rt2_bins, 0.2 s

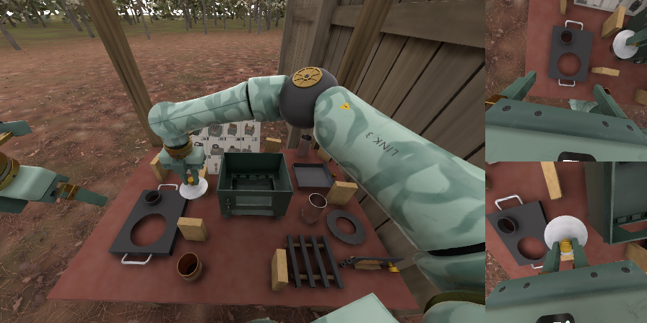R 535 33 206, -1 -1 -100, -31 -95 1, 23. L 469 263 303, 32 -13 -94, -40 -92 0, 110. Base. Head -17 43. Camera 170 -24 599, 70 -22 -68, -30 -96 0

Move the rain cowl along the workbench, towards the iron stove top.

0 130 128 92 128 128 127 225 128 128 128 128 128 128 0 128 128 128 128 128
